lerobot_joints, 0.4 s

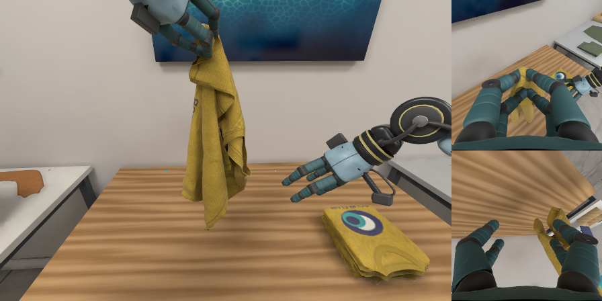R joints 119 60 -99 104 -61 67 100, 506 -154 298, 29 53 -80, -60 75 29, 83, tips 19 -51 131, 19 48 132, -19 48 132, -19 -48 132. L joints 137 34 -84 81 -77 70 -65, 528 56 581, 73 -47 -50, -55 -84 -1, 0, tips 19 5 132, 19 -9 132, -19 -4 131, -19 5 131. Torso joints 638. Base. Head 3 27. Camera 145 4 568, 89 5 -46, 5 -100 0
{"right_j1.pos": 119.1, "right_j2.pos": 60.4, "right_j3.pos": -98.8, "right_j4.pos": 104.5, "right_j5.pos": -61.0, "right_j6.pos": 66.6, "right_j7.pos": 100.4, "right_grip.pos": 74, "right_thumb_x.pos": 18.6, "right_thumb_y.pos": -50.6, "right_thumb_z.pos": 131.2, "right_index_x.pos": 18.6, "right_index_y.pos": 48.4, "right_index_z.pos": 131.7, "right_middle_x.pos": -18.6, "right_middle_y.pos": 48.4, "right_middle_z.pos": 131.7, "right_ring_x.pos": -18.6, "right_ring_y.pos": -48.3, "right_ring_z.pos": 131.7, "left_j1.pos": 136.9, "left_j2.pos": 33.8, "left_j3.pos": -83.8, "left_j4.pos": 81.3, "left_j5.pos": -77.3, "left_j6.pos": 70.0, "left_j7.pos": -65.0, "left_grip.pos": 0, "left_thumb_x.pos": 18.9, "left_thumb_y.pos": 4.7, "left_thumb_z.pos": 131.9, "left_index_x.pos": 18.6, "left_index_y.pos": -9.4, "left_index_z.pos": 132.5, "left_middle_x.pos": -18.6, "left_middle_y.pos": -4.1, "left_middle_z.pos": 131.4, "left_ring_x.pos": -18.6, "left_ring_y.pos": 5.1, "left_ring_z.pos": 131.4, "t1.pos": 637.9, "forward.pos": 0.0, "left.pos": 0.0, "turn_left.pos": 0.0, "pan.pos": 2.9, "tilt.pos": 27.1}

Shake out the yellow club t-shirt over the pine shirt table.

{"right_j1.pos": 110.5, "right_j2.pos": 66.3, "right_j3.pos": -94.8, "right_j4.pos": 105.5, "right_j5.pos": -52.9, "right_j6.pos": 57.3, "right_j7.pos": 78.3, "right_grip.pos": 72, "right_thumb_x.pos": 18.6, "right_thumb_y.pos": -48.0, "right_thumb_z.pos": 131.3, "right_index_x.pos": 18.6, "right_index_y.pos": 48.4, "right_index_z.pos": 131.5, "right_middle_x.pos": -18.6, "right_middle_y.pos": 48.4, "right_middle_z.pos": 131.5, "right_ring_x.pos": -18.6, "right_ring_y.pos": -48.4, "right_ring_z.pos": 131.5, "left_j1.pos": 136.9, "left_j2.pos": 33.8, "left_j3.pos": -83.8, "left_j4.pos": 81.3, "left_j5.pos": -77.4, "left_j6.pos": 70.0, "left_j7.pos": -65.0, "left_grip.pos": 0, "left_thumb_x.pos": 18.6, "left_thumb_y.pos": -24.0, "left_thumb_z.pos": 112.7, "left_index_x.pos": 18.6, "left_index_y.pos": 31.3, "left_index_z.pos": 101.5, "left_middle_x.pos": -18.6, "left_middle_y.pos": 32.7, "left_middle_z.pos": 100.5, "left_ring_x.pos": -18.6, "left_ring_y.pos": -32.1, "left_ring_z.pos": 101.5, "t1.pos": 638.0, "forward.pos": 0.0, "left.pos": 0.0, "turn_left.pos": 0.0, "pan.pos": 2.9, "tilt.pos": 27.2}
